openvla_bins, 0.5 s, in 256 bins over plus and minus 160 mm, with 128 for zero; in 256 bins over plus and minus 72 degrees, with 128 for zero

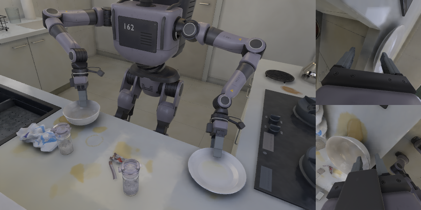R -333 -9 943, 3 97 24, -24 -23 94, 40. L 218 188 795, -20 95 -24, -9 -26 -96, 76. Camera 575, 6 -83 -55

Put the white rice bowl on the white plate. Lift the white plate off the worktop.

128 134 130 128 128 128 0 130 126 140 128 128 128 206
